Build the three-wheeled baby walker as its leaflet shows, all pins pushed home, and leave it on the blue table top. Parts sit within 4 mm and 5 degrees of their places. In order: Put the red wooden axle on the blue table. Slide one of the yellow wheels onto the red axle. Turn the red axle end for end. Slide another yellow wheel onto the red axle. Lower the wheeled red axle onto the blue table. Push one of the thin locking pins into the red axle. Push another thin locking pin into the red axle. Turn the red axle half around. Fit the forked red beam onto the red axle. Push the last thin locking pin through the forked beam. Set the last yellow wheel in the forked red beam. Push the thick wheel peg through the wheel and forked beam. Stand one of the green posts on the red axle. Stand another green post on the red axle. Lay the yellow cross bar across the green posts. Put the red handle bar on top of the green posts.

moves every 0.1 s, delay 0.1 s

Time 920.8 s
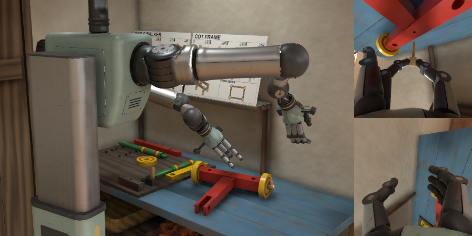C513 R620604652556576534456562435066t500458645i523541647m500541647r477541647e575528555 L554640694565572524475491596009t500514644i523414642m500487646r477416643e437564706

L500510502
hold
hold
hold
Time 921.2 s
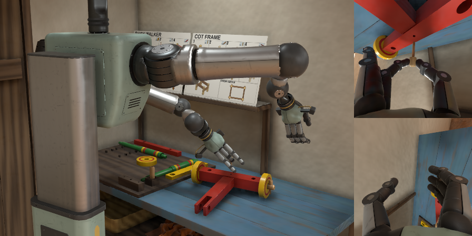C513 R619604652556576534456562435066t500458645i523541647m500541647r477541647e575528555 L555643695566571525474491596009t500514644i523414642m500487646r477416643e439567704

hold
L498499500
L497499500
hold
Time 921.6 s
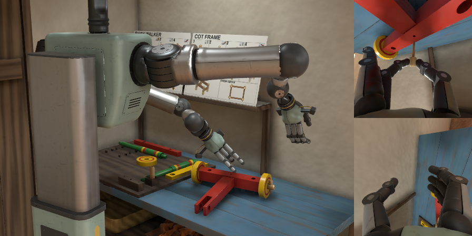C513 R620604652556576534456562435066t500458645i523541647m500541647r477541647e575528555 L555643695566571525474490596009t500514644i523414642m500487646r477416643e439567704

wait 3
L499500500
L499501500499500500500
L498503500498500500500
L498503501498500500500
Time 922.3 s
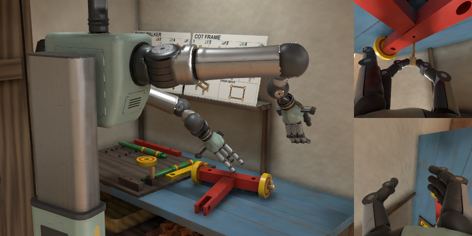C513 R620604652556576534456562435066t500458645i523541647m500541647r477541647e575528555 L555644695566571524474491596009t500514644i523414642m500487646r477416643e439567704

L498504501
L499504500499500500500
L499505500
L499504501
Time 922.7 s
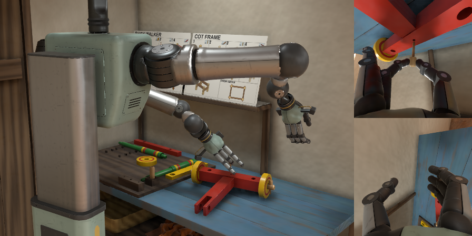C513 R619604652556576534456562435066t500458645i523541647m500541647r477541647e575528555 L555646695565572523474493596009t500514644i523414642m500487646r477416643e438568703

L499504501
L499504500
L499504500
L499504500
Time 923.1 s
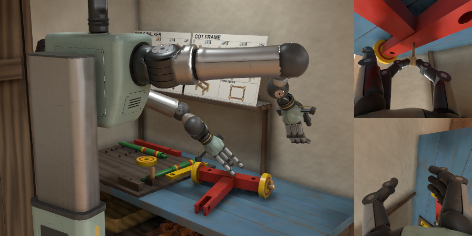C513 R620604652556576534456562435066t500458645i523541647m500541647r477541647e575528555 L555649696565572523474493596009t500514644i523414642m500487646r477416643e439569703

L499505500
L499505500
L499505499
L499504500
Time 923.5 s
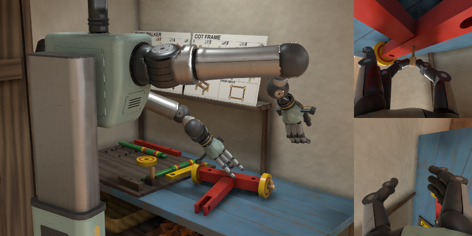C513 R620604652556576534456562435066t500458645i523541647m500541647r477541647e575528555 L555651696565572522474493596009t500514644i523413642m500487646r477416643e439570702

L499504500
L499504500
L499504500
L499504501
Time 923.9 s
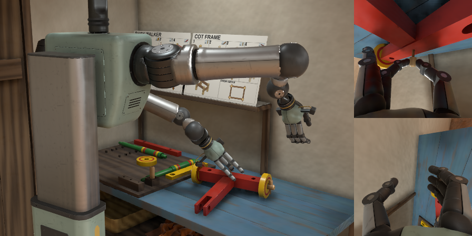C513 R620604652556576534456562435066t500458645i523541647m500541647r477541647e575528555 L555654696565572522474493596009t500514644i523413642m500487646r477416643e439571701

L498505500
L498505500
L499505500
L499504500
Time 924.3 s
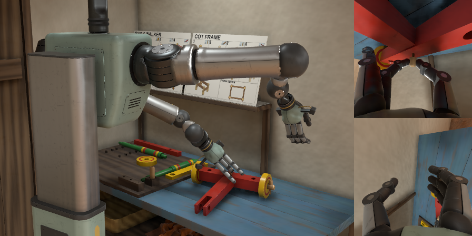C513 R620604652556576534456562435066t500458645i523541647m500541647r477541647e575528555 L555656696565572523474493596009t500514644i523413642m500487646r477416643e440573700

L499504500
L499503500
L499501500
hold
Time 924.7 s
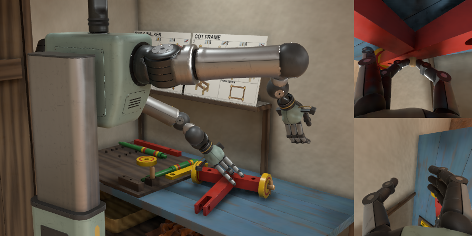C513 R619604652556576534456562435066t500458645i523541647m500541647r477541647e575528555 L555658696565572523474493596009t500514644i523413641m500487646r477416643e440574699

hold
Lt500487494i500499499m500524488r500497498
Lt500497499i500499500m500506498r500499500
Lt500501500m500499500
Li500499499
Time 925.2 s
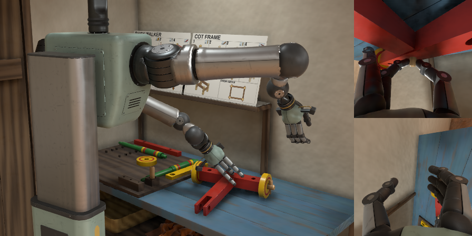C513 R619604652556576534456562435066t500458645i523541647m500541647r477541647e575528555 L555658696565572523474493596010t500514644i523414642m500486646r477417644e440574699

Lt500501500
Lt500501500m500500499r500501501
Lt500505501i500497498m500497500r500497498
Lt500511501i500492495m500492500r500491494
Lt500513501i500488492m500491500r500490493
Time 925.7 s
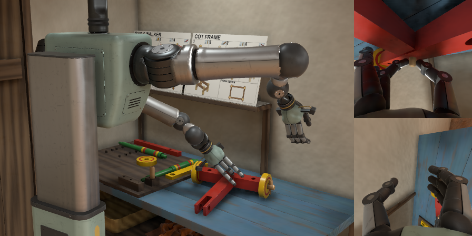C513 R619604652556576534456562435066t500458645i523541647m500541647r477541647e575528555 L555658696565572523474493596014t500515644i523413641m500484646r477416643e440574699

Lt500514501i500490492m500494500r500486490
Lt500511501r500491493
Lt500509501r500493495
Lt500507501i500493494r500493494
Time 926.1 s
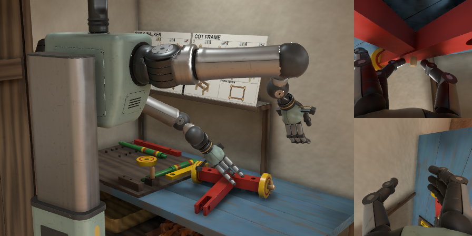C513 R620604652556576534456562435066t500458645i523541647m500541647r477541647e575528555 L556658696565572523474493596034t500527644i523404635m500476646r477405636e440574699

Lt500501500m500501500r500494495
Lt500490498i500495496m500512497r500498498
Lt500480495i500501500m500524492r500502502
L497496499t500475491i500505504m500532485r500506505
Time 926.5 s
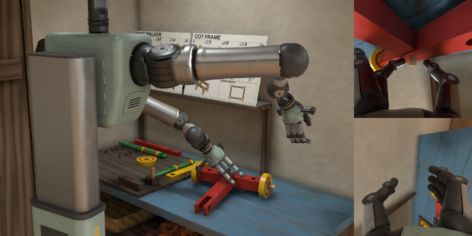C513 R619604652556576534456562435066t500458645i523541647m500541647r477541647e575528555 L555658696565572522474493596035t500531645i523400632m500478646r477399630e440574699

L494487497t500500501i500503502m500491503r500502502
L490477497i500495496m500484505r500496497
L488472497t500508503m500479506e492486514
L488473496t500505502m500491502
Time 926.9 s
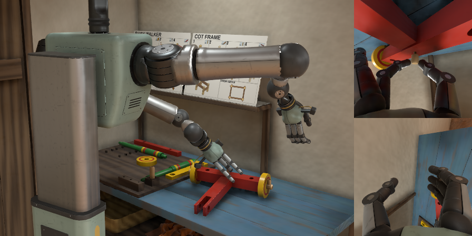C513 R620604652556576534456562435066t500458645i523541647m500541647r477541647e575528555 L554653696565572523474493596021t500522644i523403634m500483645r477401632e438572702

L492480497t500502501i500498498m500499500r500497497
L495488498
L498494499m500502500
Li500498498r500497497
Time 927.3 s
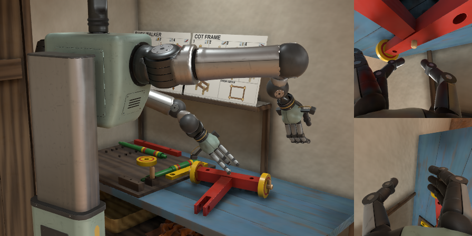C513 R619604652556576534456562435066t500458645i523541647m500541647r477541647e575528555 L550645695565572523474493596034t500526645i523399630m500474647r477400631e435568706

Lm500501500
L498499499
Lm500499500
Lt500509503i500502502m500491502
Lt500526505i500512509m500477504
Lt500539502i500517512m500461502
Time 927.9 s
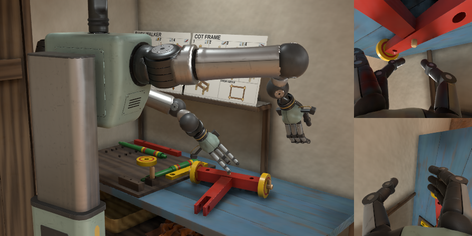C513 R619604652556576534456562435066t500458645i523541647m500541647r477541647e575528555 L550644695565572523474493596036t500527646i523400631m500474647r477400631e434567707

Lt500542497i500522513m500461498
Lt500529495i500516508
Li500511504m500486496
Lt500507497
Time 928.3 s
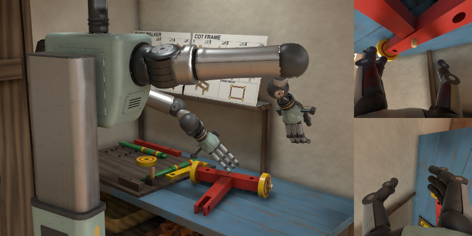C513 R620604652556576534456562435066t500458645i523541647m500541647r477541647e575528555 L550644695565572523474493596119t500569648i523421645m500432649r477400631e434567707

hold
L496498502499499501500t500500499i500502500m500502499r500498498
L490494507498498502500t500496500i500505500m500505500
L482490514498496502500i500505500
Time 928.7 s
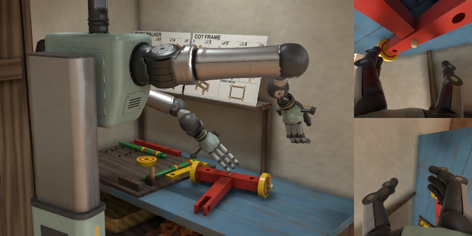C513 R620604652556576534456562435066t500458645i523541647m500541647r477541647e575528555 L550644695565573522474494596126t500574645i523427647m500427647r477400631e434567707

L470486524497494503500t500496500i500504500m500505500r500497497
L462484531496493504500t500499500i500501500m500501500e473489518
L459486534496492504500t500493502i500506502m500506502r500498498e471488518
L457491535496492504500t500500499i500501500m500501500r500497497e470491515
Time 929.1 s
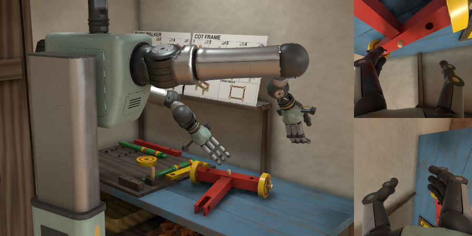C513 R619604652556576534456562435066t500458645i523541647m500541647r477541647e575528555 L538639705559577524466496594118t500569646i523433647m500433647r477401632e425564713

L457496535496493504500t500499500i500501500m500501500e468493513
L457497536497494504500t500491502i500507501m500507501r500498499e467493511
L457500535497494504500t500500499i500499499m500499499r500496496e468494509
L456501536497493503500t500496500i500502500m500502500r500497497e467493508
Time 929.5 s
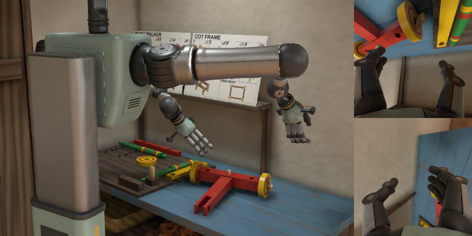C513 R619604652556576534456562435066t500458645i523541647m500541647r477541647e575528555 L520637721552581526457499590113t500566646i523436648m500436648r477401633e410561720

L457503535497493503500t500504498i500496499m500496499r500497497
L457504535497494504500m500497499
L457506534498494504500
L457507535498493503500
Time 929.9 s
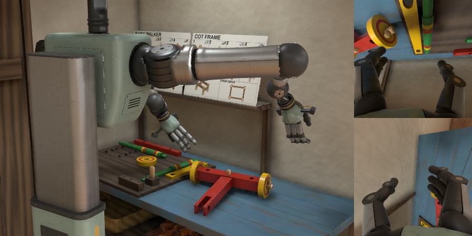C513 R619604652556576534456562435066t500458645i523541647m500541647r477541647e574528555 L501638737545585527448501585113t500566645i523435647m500435647r477398629e396558723

L458508534498493503500
L458509535498493503500e480495500
L458512535498493503500
L459515534498492503500
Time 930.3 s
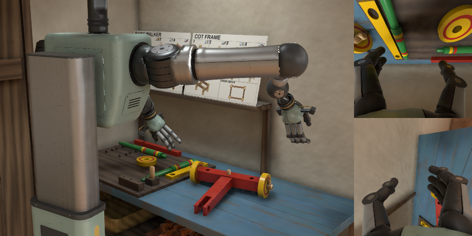C513 R619604652556576534456562435066t500458645i523541647m500541647r477541647e574528555 L483642753538588529439501579115t500567645i523434647m500434647r477398629e384557723

L459520532497492504500
L465523529498492504500
L474527524499493503500
L484527517499495502500
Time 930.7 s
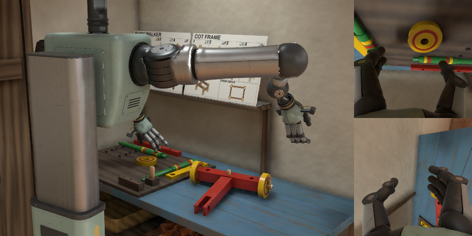C513 R619604652556576534456562435066t500458645i523541647m500541647r477541647e574528555 L466651767530591529430500572116t500567645i523434647m500434647r477398629e379558722

L494521509
L499515503
L501506500
hold
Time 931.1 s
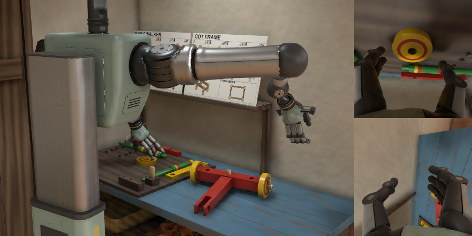C513 R619604652556576534456562435066t500458645i523541647m500541647r477541647e575528555 L462661772527592529427499569116t500567645i523434647m500434647r477398629e382562721

hold
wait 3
L500500499
hold
hold
